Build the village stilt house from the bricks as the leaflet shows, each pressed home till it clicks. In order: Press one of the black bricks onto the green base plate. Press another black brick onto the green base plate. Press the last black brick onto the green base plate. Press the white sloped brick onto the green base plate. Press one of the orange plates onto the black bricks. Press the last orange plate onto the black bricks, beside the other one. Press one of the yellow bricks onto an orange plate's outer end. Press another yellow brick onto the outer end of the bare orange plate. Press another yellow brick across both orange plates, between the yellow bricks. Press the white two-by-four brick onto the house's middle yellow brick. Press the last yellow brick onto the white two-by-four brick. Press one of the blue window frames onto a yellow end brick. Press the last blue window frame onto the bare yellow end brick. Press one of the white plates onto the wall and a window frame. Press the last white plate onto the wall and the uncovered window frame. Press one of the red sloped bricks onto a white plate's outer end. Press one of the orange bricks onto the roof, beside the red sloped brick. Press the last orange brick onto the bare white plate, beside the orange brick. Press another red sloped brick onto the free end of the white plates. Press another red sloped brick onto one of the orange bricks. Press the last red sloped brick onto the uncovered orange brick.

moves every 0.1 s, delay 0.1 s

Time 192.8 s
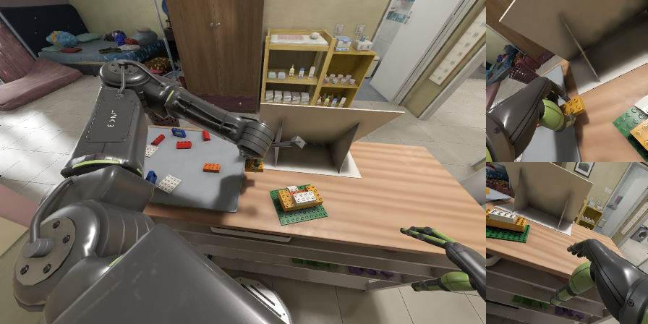C547 R602607274476591534524471593096t515488623i521606624m504606625r487607622l472604602e602593163 L515601338500600500506500400014t515473624i517433625m506455563r490458556l478459551e452533340 E533547

L553490460500492500500e580482489
L549492462500494500500e571479481
L544494466500496499500e560480476
L535499472499497499500e546490479
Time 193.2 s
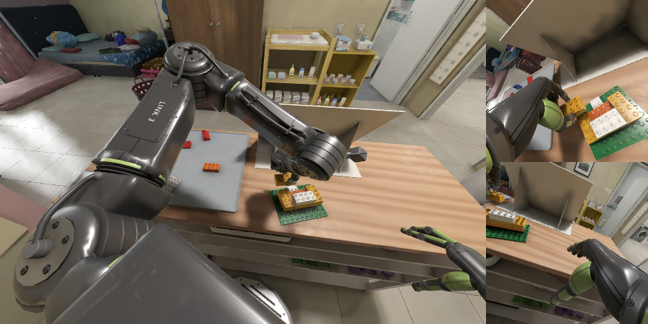C547 R602607274476591534524471593096t515488623i521606624m504606625r487607622l472604602e602593163 L538597322499600500517501402014t516473624i517433625m506455563r490457556l478458551e483525333 E533547

L525503480e533499484
L513506489
L504508496
L500506500
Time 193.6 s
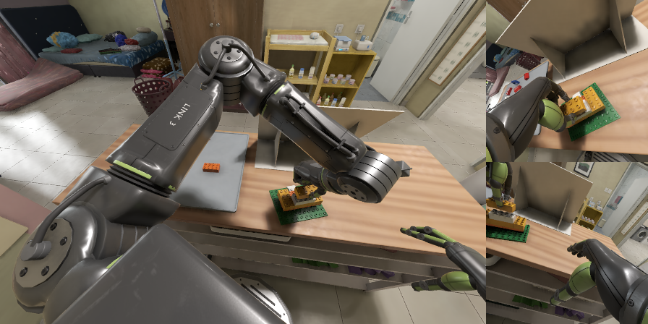C547 R601607274476591535524471593096t515488623i521606624m504606625r487607622l472604602e602593163 L547599315500600500519500402014t516473624i517433625m506455563r490457556l478458551e493525329 E533547

hold
hold
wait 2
L498499500
L497499500
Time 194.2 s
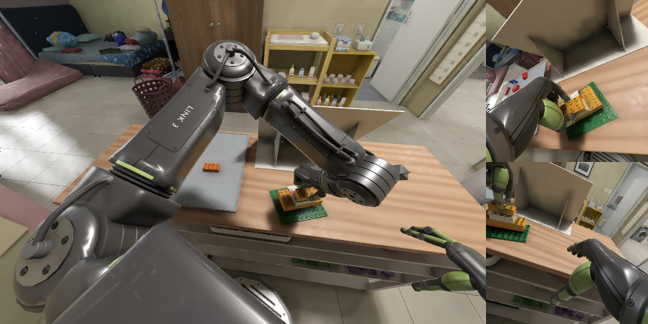C547 R602607274476591535524471593096t515488623i521606624m504606625r487607622l472604602e602593163 L548600315500600500519500402014t516473624i517433625m506455563r490457556l478458551e493526329 E533547

L497499500
hold
hold
L498500501500497500500
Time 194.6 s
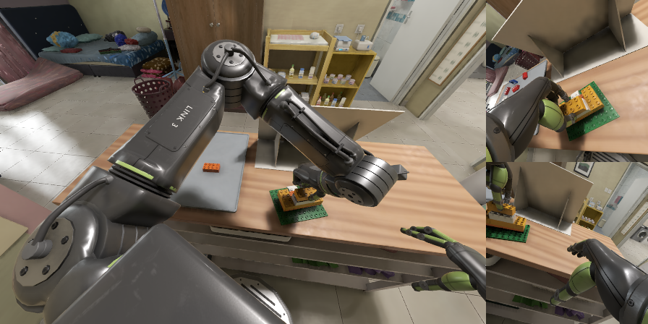C547 R602607274476591535524471593096t515488623i521606624m504606625r487607622l472604602e602593163 L547600315500600500519500402014t516473624i517433625m506455563r490457556l478458551e493526330 E533547

L498500502501495500500
L499500501500496500500t505471489
L499500500
hold
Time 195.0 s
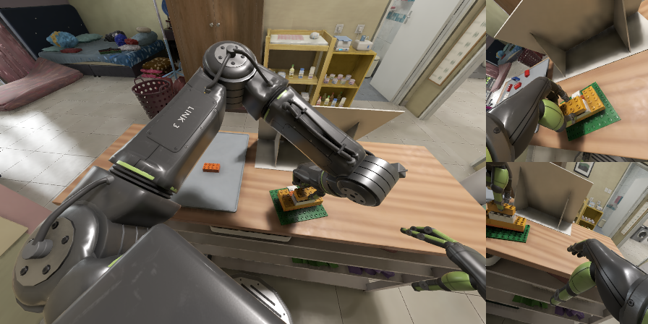C547 R602607274476591535524471593096t515488623i521606624m504606625r487607622l472604602e602593163 L547601315500600500524500403014t517473624i517433625m506455563r490457556l478458551e493526329 E533547

hold
L498500500501503501500
L498501500501505501500
L499502500
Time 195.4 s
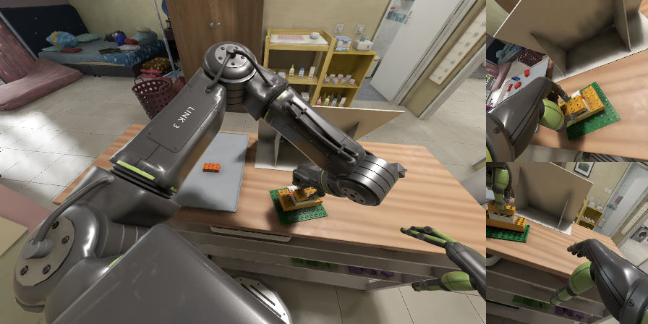C547 R602607274476591535524471593096t515488623i521606624m504606625r487607622l472604602e602593163 L547601315499600500522501402014t518473624i517433625m506455563r490457556l478458551e493526330 E533547

L499503500
hold
hold
L499497500
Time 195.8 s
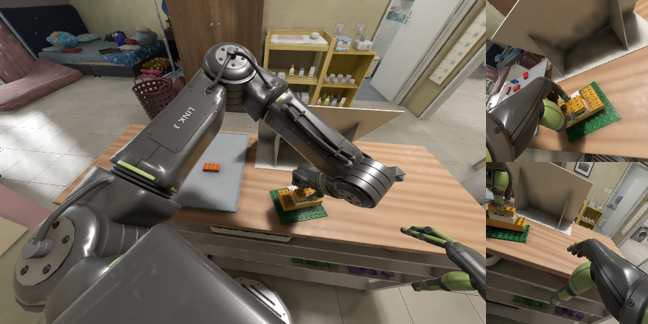C547 R602607274476591535524471593096t515488623i521606624m504606625r487607622l472604602e602593163 L547602315499600501520501402014t518473624i517433625m506455563r490457556l478458551e493527330 E533547

L499494500
hold
L498497500
hold
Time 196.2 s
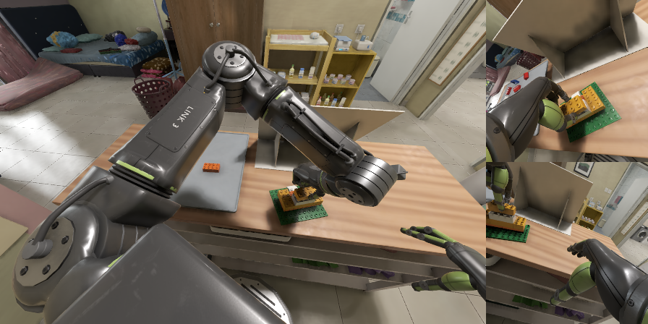C547 R602607274476591535524471593096t515488623i521606624m504606625r487607622l472604602e602593163 L547600315499600500520501402014t518473624i517433625m506455563r490457556l478458551e493526330 E533547

hold
L499501499500502501500
L499502499500503501500t502471489
L499504499
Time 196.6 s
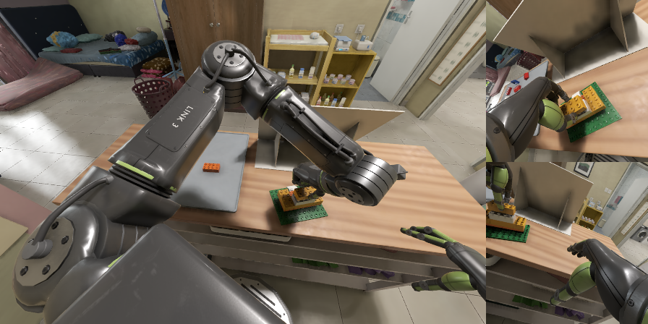C547 R602607274476591535524471593096t515488623i521606624m504606625r487607622l472604602e602593163 L547601315498600500518501402014t518473624i517433625m506455563r490457556l478458551e493526330 E533547

L499504500
hold
hold
L499497500
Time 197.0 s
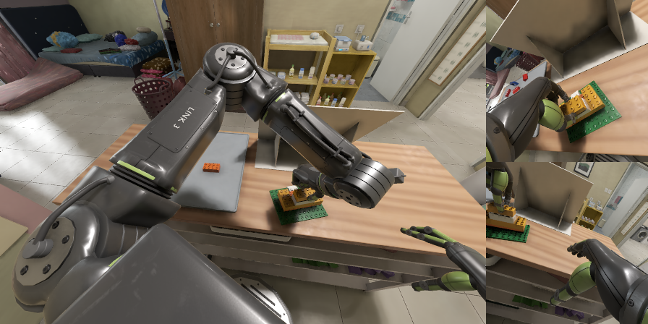C547 R602607274476591535524471593096t515488623i521606624m504606625r487607622l472604602e602593163 L547602315498600501517501402014t518473624i517433625m506455563r490457556l478458551e493527330 E533547

L499494500
hold
hold
hold
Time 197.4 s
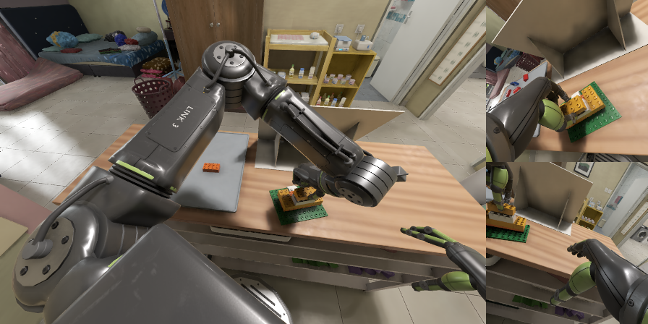C547 R602607274476591535524471593096t515488623i521606624m504606625r487607622l472604602e602593163 L547600315498600500517501402014t518473624i517433625m506455563r490457556l478458551e493526330 E533547

L499500500
L499501500
L499503500
L499504500t501471490
hold
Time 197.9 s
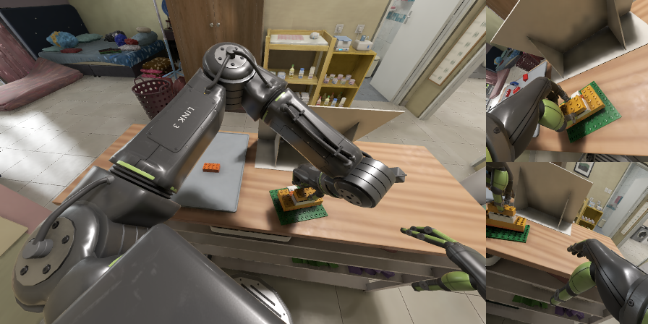C547 R602607274476591535524471593096t515488623i521606624m504606625r487607622l472604602e602593163 L547602315498600501517501402014t518473624i517433625m506455563r490457556l478458551e493527330 E533547

hold
L498497500
L498494500
hold
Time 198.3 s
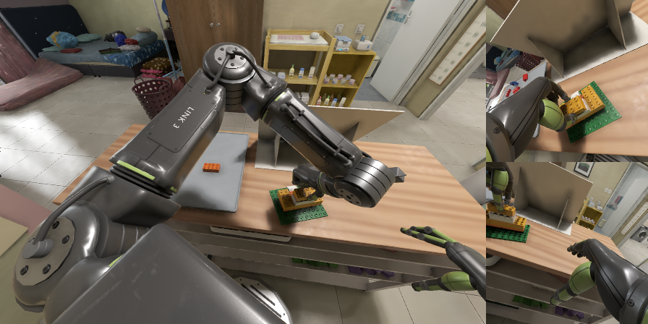C547 R602607274476591535524471593096t515488623i521606624m504606625r487607622l472604602e602593163 L547601315498600500517501402014t516473624i517433625m506455563r490457556l478458551e493526330 E533547

L499497500
hold
hold
L500501499500497500500
L500502499500495500500
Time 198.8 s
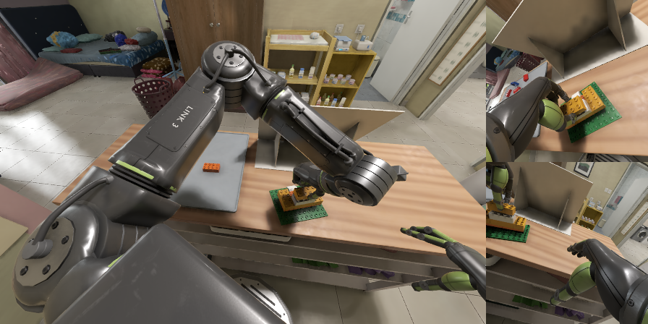C547 R602607274476591535524471593096t515488623i521606624m504606625r487607622l472604602e602593163 L547600315498600500518501402014t516473624i517433625m506455563r490457556l478458551e493526330 E533547

L499503499
L499504500
hold
hold
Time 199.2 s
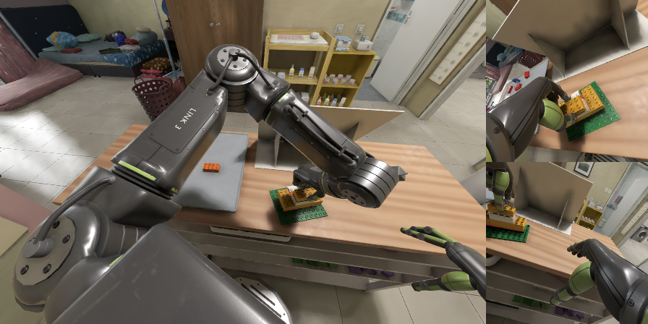C547 R602607274476591535524471593096t515488623i521606624m504606625r487607622l472604602e602593163 L547602315498600500522501402014t516473624i517433625m506455563r490457556l478458551e494528329 E533547

L498506500499500500500
L498511500
L497514500499501501500e503505500
L497517500498501502500
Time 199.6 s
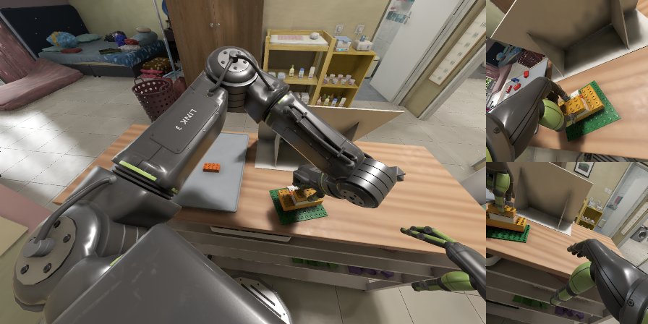C546 R602606274476591535524471593096t515488623i521606624m504606625r487607622l472604602e602593163 L547603316498600500522500402014t516473624i517433625m506455563r490457556l478458551e494528330 E533547

L498515500
hold
hold
L498505500500500500500t502478493i502522493
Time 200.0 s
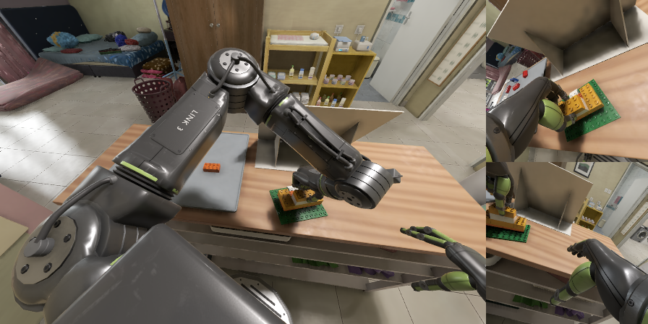C546 R602607274476591535524471593096t515488623i521606624m504606625r487607622l472604602e602593163 L547604316497600499521500402014t516473624i517433625m506455563r490457556l478458551e495529330 E533547

L498499500t500492498i500508498
L499499500500500500500t500501500i500499500
L499498500t500503500i500497500
L498492500t501504500i501495500
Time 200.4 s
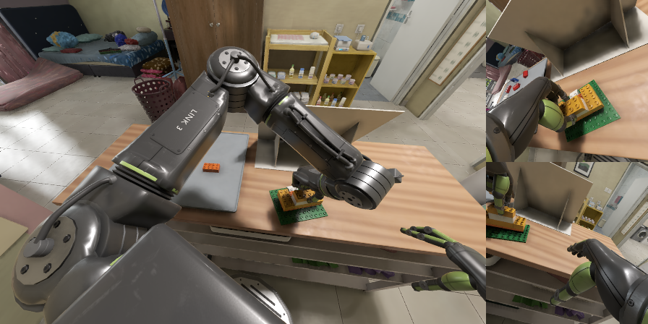C547 R602607274476591534524471593096t515488623i521606624m504606625r487607622l472604602e602593163 L547604315497600500521500402017t516476624i517431625m506455563r490457556l478458551e494528329 E533547

L497485501t500518500i500482501m500501505r500500503l500502504
L492479504t499523500i499478501m500502507r500501503l500501503
L484477509500499500500t499518500i499484500m500501507r500502507l501502505
L469481519500498500500i499493499m500500506r500501503l501501503e467476505
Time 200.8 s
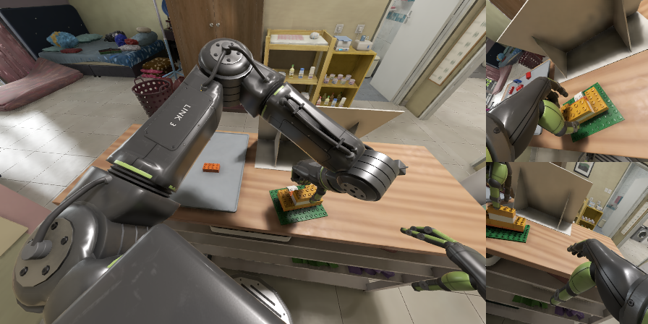C547 R602607274476591535524471593096t515488623i521606624m504606625r487607622l472604602e602593163 L544596317498600500522500402048t515497624i516410626m506457570r490459560l478460554e489524331 E533547

L456487527500497500500t500502500m500499504r500500502e453475508
L447490533500496499500r500500502l500500502e443486511
L444493536500495500500m500500501e437497512
L443496538500493500500m500500501r500500502l500500502e435503508
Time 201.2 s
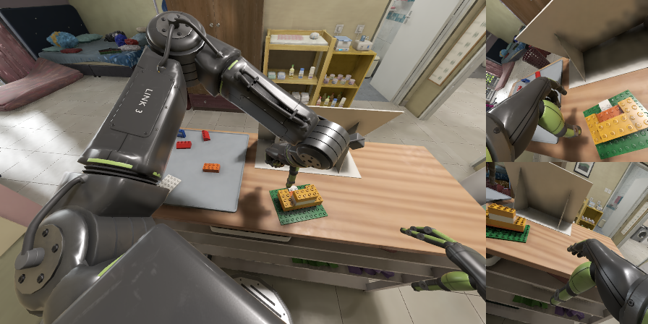C547 R602607274476591535524471593096t515488623i521606624m504606625r487607622l472604602e602593163 L523592331498600499528500404051t515499624i515408625m506456573r490459563l478461557e465517335 E533547

L443498538500492500500r500500502e435507503
L444498538501492500500r500500502l501500502e436510498
L444499538501491501500e437520496
L444500539500490501500r500501501e441524492
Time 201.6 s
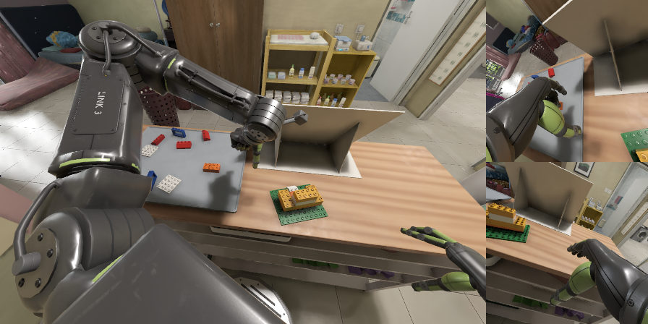C547 R602607274476591535524471593096t515488623i521606624m504606625r487607622l472604602e602593163 L499591347499600500539500408051t515499624i515408625m506456574r490459565l479461559e436523335 E533547

L444501540500489500500e447522487
L445502540501488500500e454519484
L446502541501487500500e462519484
L447503541501486500500e469518485
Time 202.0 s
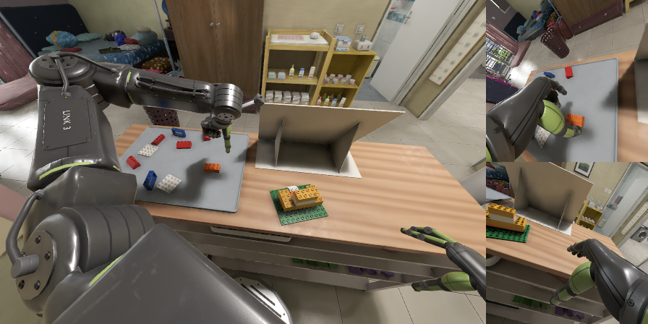C547 R602606274476591535524471593096t515488623i521606624m504606625r487607622l472604602e603593163 L475592365499600499555499416051t515499624i515408625m506456574r490460566l479461560e415532328 E533547

L447503541501485500500
L448505542501484500500
L449505543501483500500
L449506544501482500500
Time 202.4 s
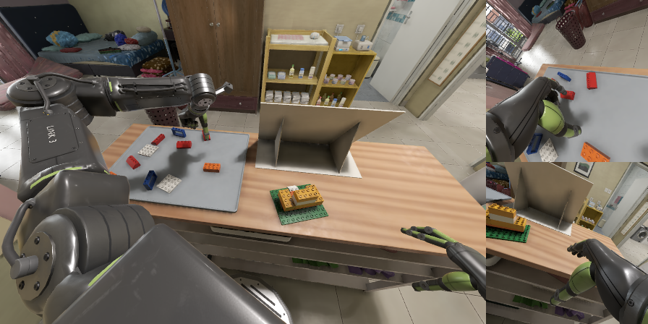C547 R602606274476591535524471593096t515488623i521606624m504606625r487607622l472604602e603593163 L452595383500600499573499432051t515499624i515408625m506456574r490460566l479461560e407539323 E533547

L450507543501482500500
L453509542501481500500
L456511540501482501500
L464512534501484501500
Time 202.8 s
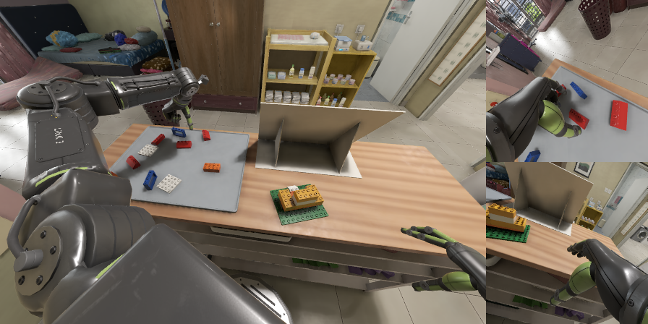C547 R602606274476591535524471593096t515488623i521606624m504606625r487607622l472604602e603593163 L430599401500600499589499454051t515499624i515408625m506456574r490460566l479461560e410540326 E533547

L473512527502487500500e517507513
L484512518502492500500e513509510
L491511511501495500500
L497506505
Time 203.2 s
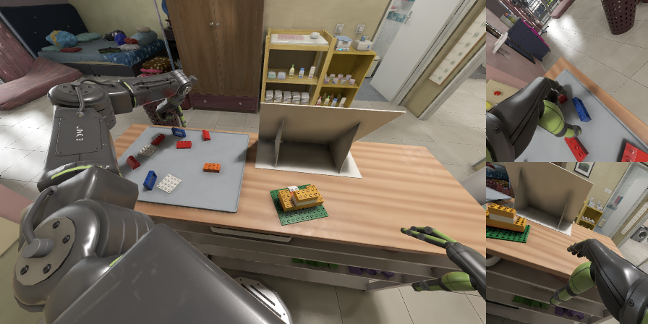C547 R602606274476591534524471593096t515488623i521606624m504606625r487607622l472604602e603593162 L421605409500600499594499467051t515499624i515408625m506456574r490460566l479461560e416543330 E533547

hold
hold
hold
hold
hold
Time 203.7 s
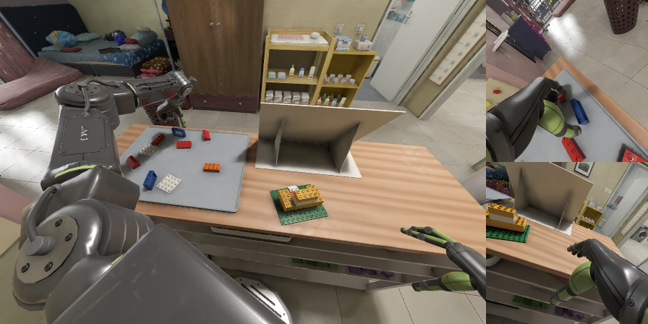C547 R602606274476591534524471593096t515488623i521606624m504606625r487607622l472604602e603593162 L421606410500600500595500467051t515499624i515408625m506456574r490460566l479461560e416543331 E533547

L502499499
hold
L502498499
hold
hold
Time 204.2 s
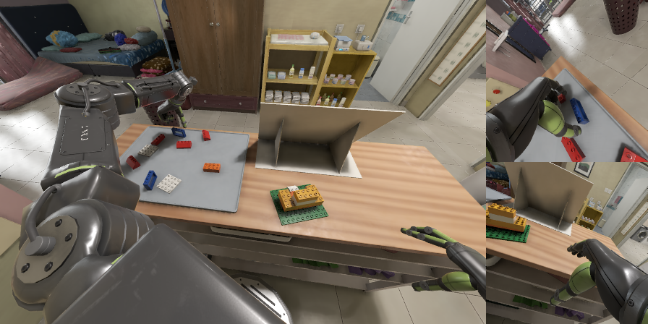C547 R602606274476591534524471593096t515488623i521606624m504606625r487607622l472604602e603593162 L422606410500600500594500467051t515499624i515408625m506456574r490460566l479461560e416543331 E533547

hold
L500505500
L500512501500499501500
L500518501
L500521500
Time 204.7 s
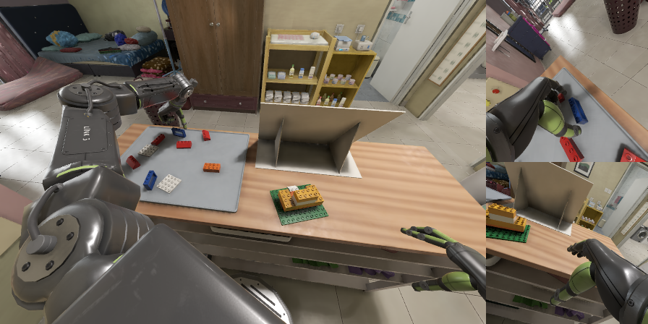C547 R602606274476591534524471593096t515488623i521606624m504606625r487607622l472604602e603593162 L422609410499600500595500468051t515499624i515408625m506456574r490460566l479461560e418545332 E533547

L500517499
L500509500
hold
L501499499
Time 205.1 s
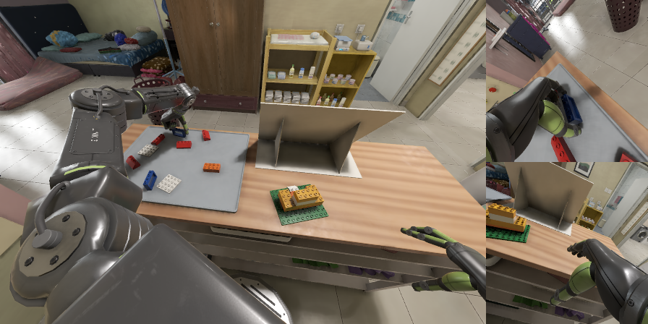C547 R602606274476591534524471593096t515488623i521606624m504606625r487607622l472604602e603593162 L421616410499600500595501468051t515499624i515408625m506456574r490460566l479461560e419547332 E533547

hold
L500499499
hold
hold
L500500499t500488500i500513500
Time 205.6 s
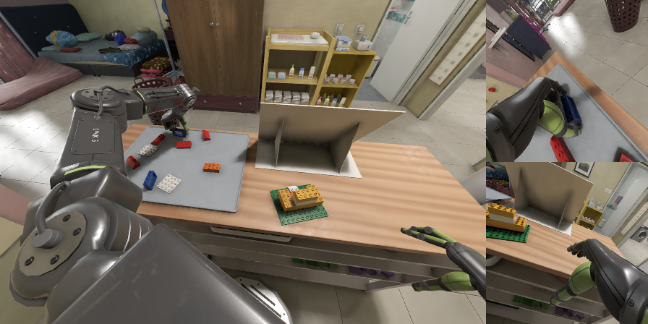C547 R602606274476591534524471593096t515488623i521606624m504606625r487607622l472604602e603593162 L421616410499600500595500468051t515499624i515408625m506456574r490460566l479461560e419547332 E533547

hold
L500500499t500489500i500511500
Lt500497500i500505500
Lt501485499i501517499m500500498r500499498l500500498
L500498499t502472496i503528495m500500497r500500497
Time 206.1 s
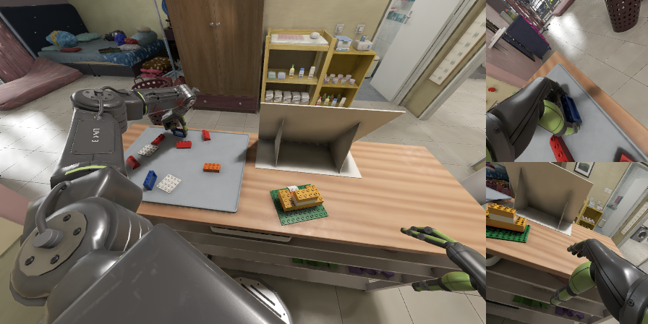C547 R602606274476591534524471593096t515488623i521606624m504606625r487607622l472604602e603593162 L421617410499600500595501468039t515491625i515417625m506456574r490460565l479461559e419547333 E533547

L500495499t502468494i503531493m500500497r500500497l501500497
L501490498t502467494i503532493m500500497r500500497
L505483494500502500500i503532492m500500497r500500497l501500497
L510478488500503500500m500500497r500500497
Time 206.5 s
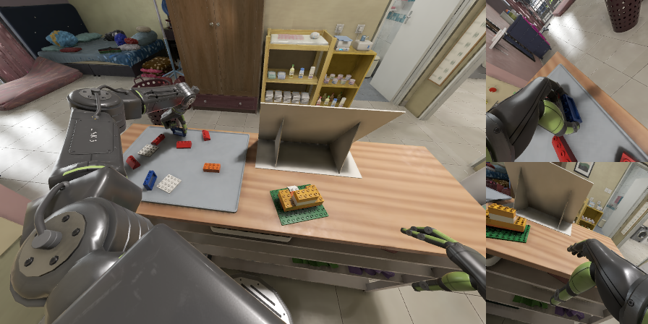C547 R602606274476591534524471593096t515488623i521606624m504606625r487607622l472604602e603593162 L422613409499600500594500467038t515490625i516418625m506456570r490460561l479461556e417546331 E533547

L518478476500505500500m500500497r500500497l500500498
L528481465500508500500t502467493m500500497r500499497l500500498e478492484
L536482457500510500500
L542483453500511500500t503467493m500500497l500499498
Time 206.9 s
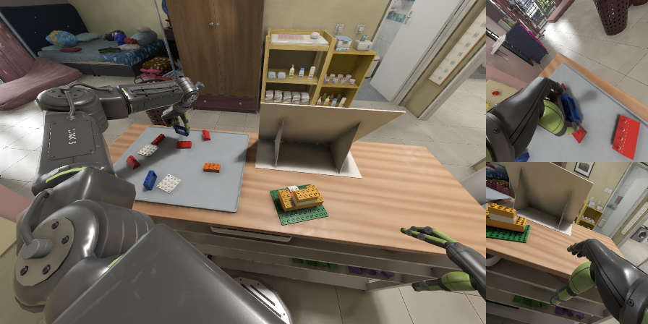C547 R602606274476591534524471593096t515488623i521606624m504606625r487607622l472604602e603593162 L433605396499600501590501457038t515490624i517419625m506456566r491459558l479461553e409543326 E533547

L545485453500512500500r499499498
L546486454499512500500
L548487455499512500500t503468494i501531493m500499498r499499499l500499499
L550488457499512499500e514489509
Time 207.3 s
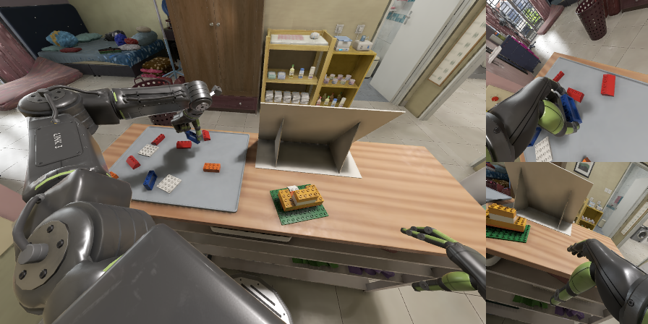C547 R602606274476591534524471593096t515488623i521606624m504606625r487607622l472604602e603593163 L453598376499600501581501441038t515490624i516419625m506456563r490458556l478459552e407543324 E533547

L552489458499512500500t503469495i502530494r500498499l500499499e522485514
L553490460499512500500t502470495i504529494e529484517
L554491461499512500500t501471496i504528495e536485519
L555491462499512500500t501472496i503527495e542481519
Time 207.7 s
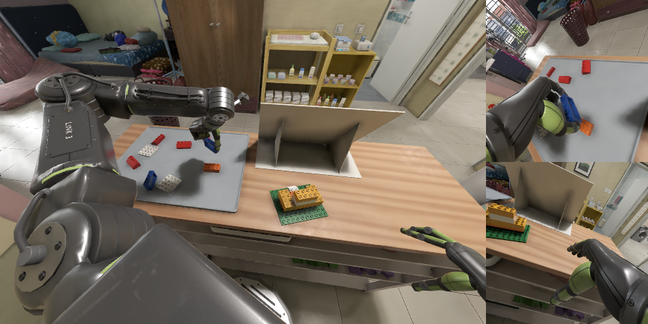C547 R602607274476591534524471593096t515488623i521606624m504606625r487607622l472604602e603593163 L475594359499600502569502428039t516491624i515419625m506455562r490457556l478458551e418536331 E533547

L557492463498512500500e550474517
L558492465499512499500t501470495i503529494e557467511
L558493467499512499500t501468494i503530493e560468506
L558494469499512500500t501467494i503531493e561477503
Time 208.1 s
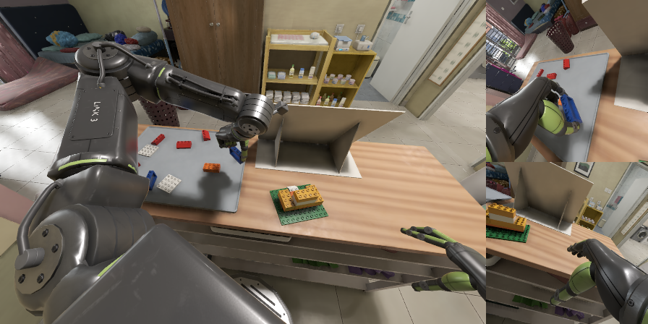C547 R602607274476591534524471593096t515488623i521606624m504606625r487607622l472604602e602593163 L500591344500600501555501417039t515491624i515419625m506455562r490457556l478458551e442524336 E533547

L559495471499512500500e563478497
L560496473499512500500e562480491
L560496474500512499500e559488489
L560498475500512499500t502468494e556497488
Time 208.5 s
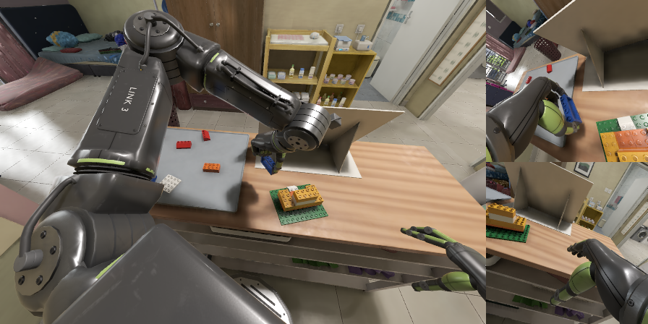C547 R602607274476591534524471593096t515488623i521606624m504606625r487607622l472604602e602593163 L526589332499600501540501408039t515491624i514419625m506455562r490457556l478458551e469516334 E533547

L560501478499511500500e555503486
L560504480499511499500e551507484
L555509483500510499500e546511484
L546515487500509499500
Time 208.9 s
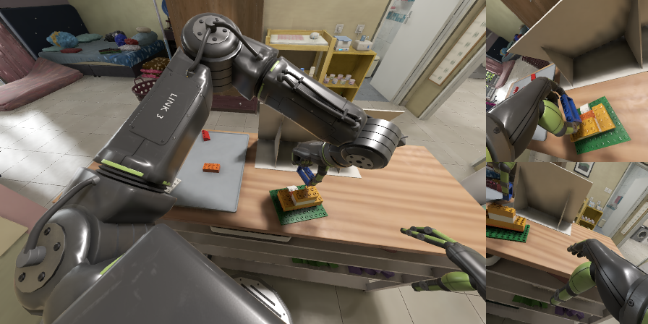C547 R602607274476591534524471593096t515488623i521606624m504606625r487607622l472604602e602593163 L552592323499600500524500403039t515491624i514419625m506455562r490457556l478458551e492519327 E533547

L528522492500506499500t501469495i504530494e526522494
L511526498
L502521501
L499513501
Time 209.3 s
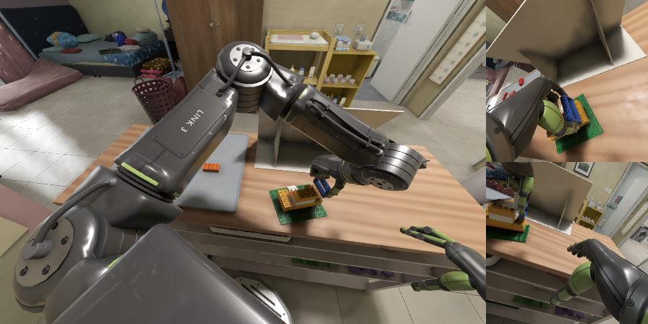C547 R601607274476591534524471593096t515488623i521606624m504606625r487607622l472604602e602593163 L560602321499600500519500402039t515491624i515419625m506455562r490457556l478458551e500527326 E533547

L498506500
hold
hold
hold
hold
